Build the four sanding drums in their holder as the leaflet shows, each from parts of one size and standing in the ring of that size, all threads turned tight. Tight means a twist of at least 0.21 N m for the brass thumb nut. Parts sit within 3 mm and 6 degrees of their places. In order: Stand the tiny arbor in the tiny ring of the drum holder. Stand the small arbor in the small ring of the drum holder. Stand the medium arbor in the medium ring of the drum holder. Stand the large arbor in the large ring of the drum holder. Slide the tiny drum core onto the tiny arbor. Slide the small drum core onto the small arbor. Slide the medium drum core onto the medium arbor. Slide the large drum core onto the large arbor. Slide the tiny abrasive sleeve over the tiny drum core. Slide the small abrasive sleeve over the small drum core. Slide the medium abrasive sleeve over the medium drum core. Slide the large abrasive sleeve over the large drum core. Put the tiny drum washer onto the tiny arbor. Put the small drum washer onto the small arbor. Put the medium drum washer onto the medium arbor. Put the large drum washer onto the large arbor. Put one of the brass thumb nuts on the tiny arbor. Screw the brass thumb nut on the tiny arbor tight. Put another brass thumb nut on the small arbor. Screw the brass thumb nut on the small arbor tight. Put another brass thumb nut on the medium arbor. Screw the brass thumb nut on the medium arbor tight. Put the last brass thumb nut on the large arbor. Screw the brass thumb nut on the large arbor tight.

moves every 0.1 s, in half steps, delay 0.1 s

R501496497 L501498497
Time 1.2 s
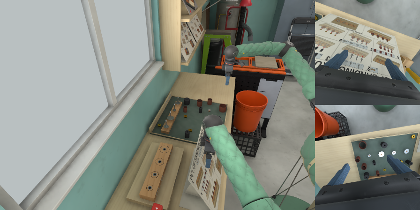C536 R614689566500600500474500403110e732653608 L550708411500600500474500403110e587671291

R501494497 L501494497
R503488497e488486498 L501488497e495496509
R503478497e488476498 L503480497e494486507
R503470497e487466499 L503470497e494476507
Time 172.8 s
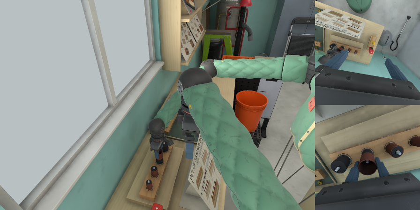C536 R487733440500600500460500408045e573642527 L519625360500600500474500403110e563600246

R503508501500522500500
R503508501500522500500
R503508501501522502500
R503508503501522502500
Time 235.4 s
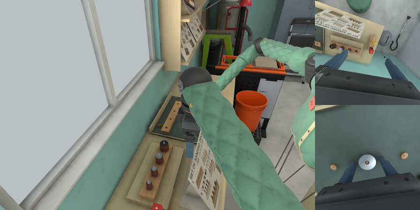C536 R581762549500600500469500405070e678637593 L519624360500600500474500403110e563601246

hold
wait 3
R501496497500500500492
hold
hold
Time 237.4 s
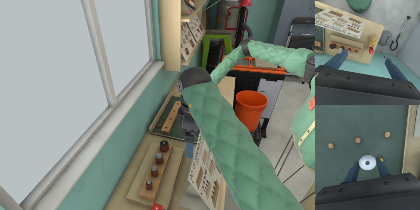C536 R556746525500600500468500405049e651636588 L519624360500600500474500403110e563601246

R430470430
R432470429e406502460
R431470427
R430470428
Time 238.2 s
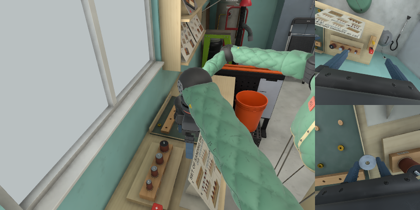C536 R522734491500600500469500405049e615638571 L519625360500600500474500403110e563601246

R432472429
R432474429
R437478436
R441482440
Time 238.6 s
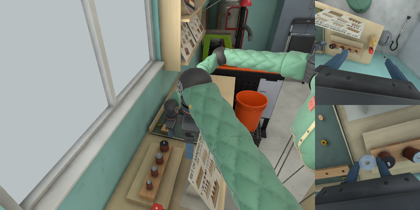C536 R508729477500600500469500405049e598637559 L519625360500600500474500403110e563600245

R450492450
R462502462
R477508477
R491510489
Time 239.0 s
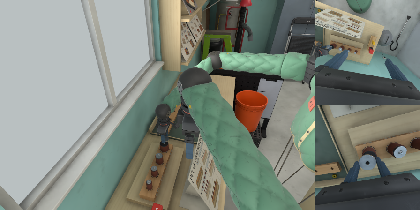C536 R495728464500600500469500405049e587638548 L519625360500600500474500403110e563600246

R498508496
hold
hold
hold
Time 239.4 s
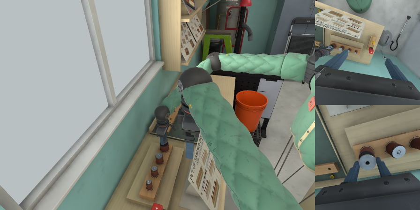C536 R494730463500600500469500405049e586639545 L519624360500600500474500403110e563600246

hold
hold
R504498505
hold
hold
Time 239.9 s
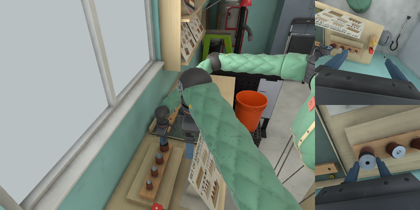C536 R494730464500600500469500405049e586639546 L519625360500600500474500403110e563600246

hold
hold
hold
R503500501
R503504501501500502500
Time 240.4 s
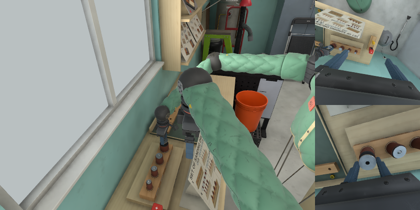C536 R494730464500600500469500405049e586639546 L519624360500600500474500403110e563600246

R503508501
R505508502
R505508502
R503508501
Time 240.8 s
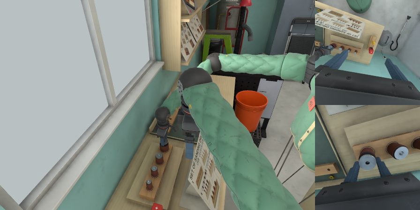C536 R495732464499600500469500405049e586640546 L519625360500600500474500403110e563600246

R503508501
R503506501
R503506501
R503508501
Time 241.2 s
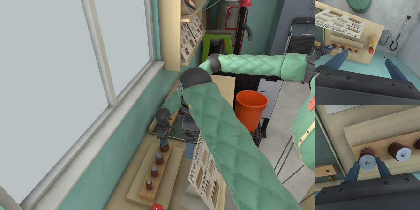C536 R495735464499600500469500405049e586641545 L519625360500600500474500403110e563600246

R503506501
hold
R503498501
hold
hold
R503496501
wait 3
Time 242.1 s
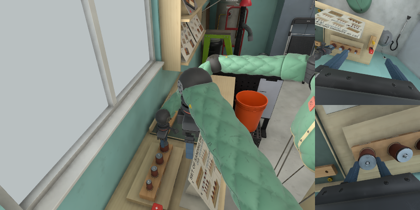C536 R495736464499600500469500405049e586642545 L519625360500600500474500403110e563600246

R503498501500500500514
hold
hold
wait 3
R503490503
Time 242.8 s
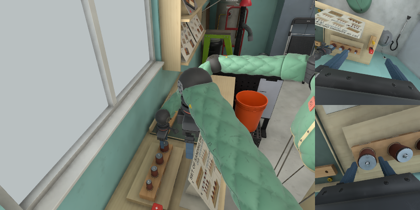C536 R495737464499600501469500405063e586642545 L519625360500600500474500403110e563600246

R503482503
R503472501
R502468504
R494468516
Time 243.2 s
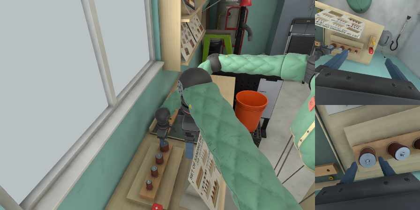C536 R495734464499600500469500405063e586641545 L519625360500600500474500403110e563600246

R484478533500500500484
R473498558
R465516576
R470528587
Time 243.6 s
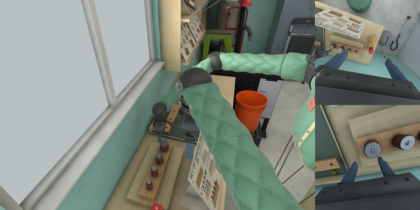C536 R490730473499600501469500405049e587639547 L519624360500600500474500403110e563600246

R478534595
R489536594
R495536598
R500536596
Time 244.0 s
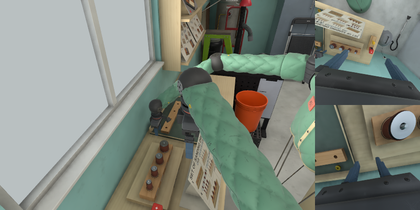C536 R485739493500600500469500405047e591642551 L519625360500600500474500403110e563600246

R504536594500500500500
R505536596
R505536596
R506536589
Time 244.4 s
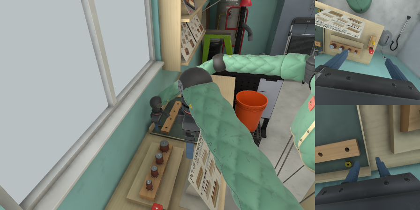C536 R485747514500600500469500405047e597646556 L519624360500600500474500403110e563600245

R505532583e499520494
R505524566
R506518554
R506514539
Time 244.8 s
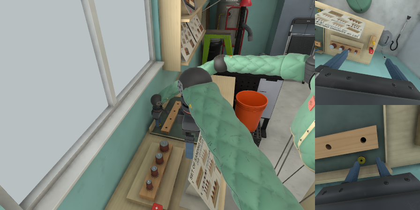C536 R486754531500600500469500405047e600649558 L519624360500600500474500403110e563600245

R503508527
R501502513
R502498506
hold
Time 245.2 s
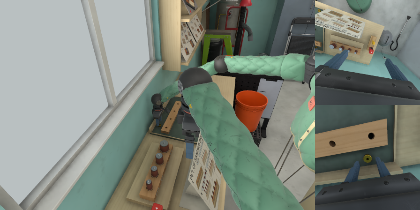C536 R486757536500600500469500405047e602651558 L519624360500600500474500403110e563600245

hold
R504512498
R504526498
R504530498
R504524498
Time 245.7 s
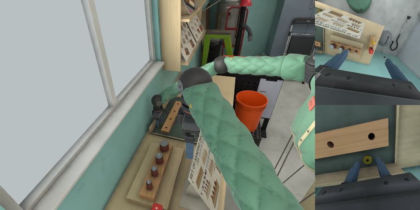C536 R486759536500600500469500405047e601652558 L519624360500600500474500403110e563600245

R504514498
R503502501500502500500
hold
R503496501500500500460
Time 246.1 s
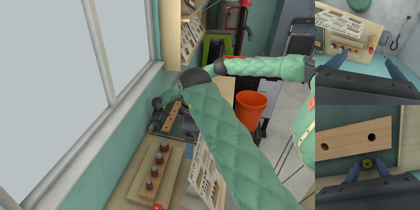C536 R486763535500600500468500405047e601654556 L519625360500600500474500403110e563600245

R503496501500500500460
R503496501500500500460
hold
hold
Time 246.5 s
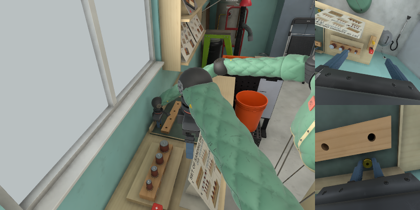C536 R486763535500600500468500405027e600654556 L519624360500600500474500403110e563600245

hold
R503488501
R502478499
R501464493
R501452482
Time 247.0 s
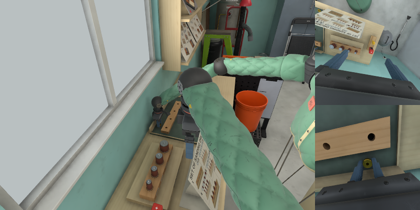C536 R486761535500600500468500405026e601653557 L519625360500600500474500403110e563600245

R500440459
R498434435
R495436419
R494444411
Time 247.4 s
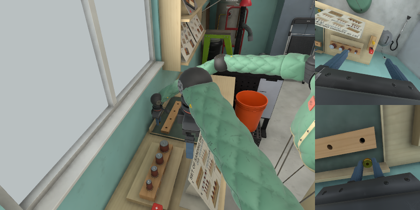C536 R485749526500600501468500405026e600647558 L519624360500600500474500403110e564600245

R492448405
R494452405e457486462
R496454406e456486460
R494454407e458492457
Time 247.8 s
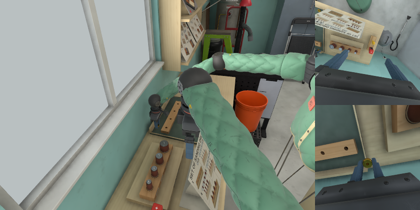C536 R483739506500600501468501405026e595642554 L519625360500600500474500403110e563600245

R493458405e455496452
R495460402e454496448
R495466402e455498446
R493470398e449502437
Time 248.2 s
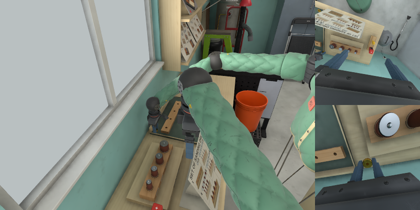C536 R482731488500600501468501405026e587639547 L519624360500600500474500403110e563600246

R493472398e450502435
R493476398e450506430
R493482398498500501500e451508427
R493486398
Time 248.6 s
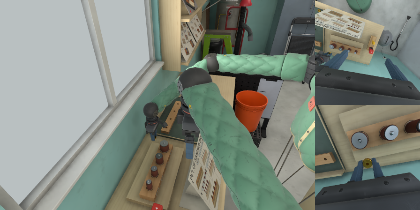C536 R479724462500600501468501405026e578637536 L519625360500600500474500403110e563600246

R491490399
R493492398
R494496396
R491496399
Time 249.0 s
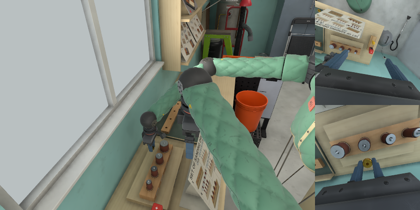C536 R477723439500600500468500405026e570638522 L519625360500600500474500403110e563600246

R492498397
R492498397
R492502407
R494506415
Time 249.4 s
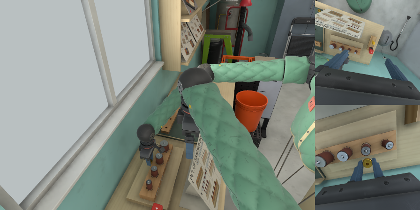C536 R474723416500600500468500405026e562639505 L519625360500600500474500403110e563600246

R496512430
R498516444
R500516470
R503514486
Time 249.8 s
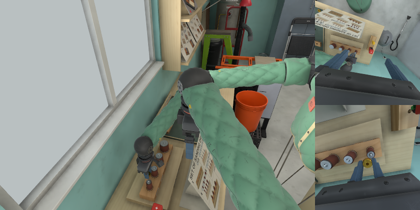C536 R473726400500600500468500405026e558642491 L519625360500600500474500403110e563600246

R503508497
hold
R503496501
hold
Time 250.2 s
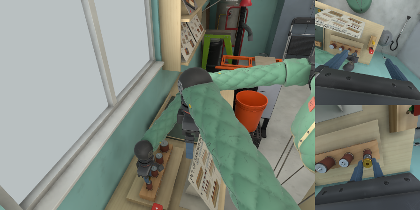C536 R473729398500600500468500405026e558644489 L519624360500600500474500403110e563600246

hold
hold
R503498503
R503502503
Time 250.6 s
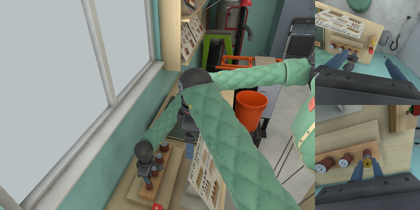C536 R473729398500600500468500405026e558644488 L519625360500600500474500403110e563600246

R503506503
R505506502
R504508500
R503508501
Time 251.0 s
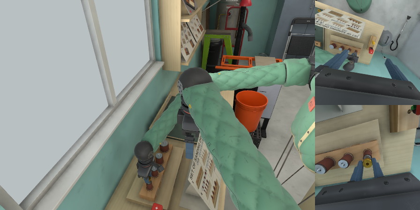C536 R473731398500600500468500405026e558645488 L519625360500600500474500403110e563600246

R503506501
R503506503
hold
R503496503
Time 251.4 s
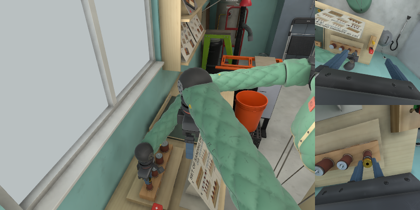C536 R473733398500600500468500405027e558646488 L519625360500600500474500403110e563600246

hold
R503496501
hold
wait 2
R503496501500546500500
